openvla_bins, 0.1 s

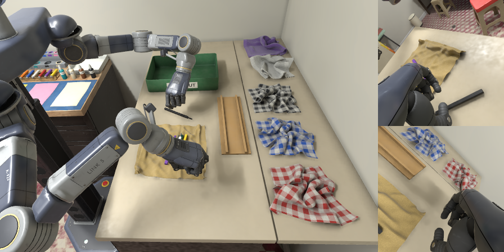R 3 123 670, 7 71 70, 99 -12 2, 9, tips 18 30 106, 18 64 108, 6 43 74, -10 40 66, -22 39 60. L -51 -83 939, 7 72 69, 47 -63 61, 10, tips 18 -29 107, 18 -65 108, 7 -43 74, -10 -40 66, -21 -39 59. Base. Camera 641, -7 -72 -70

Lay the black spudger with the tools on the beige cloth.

128 128 128 128 128 128 23 128 128 128 128 128 128 128 128 128 128 128 128 128 128 128 128 129 131 127 131 131 27 128 128 128 128 128 128 128 128 128 128 128 128 128 128 128 128 128 128
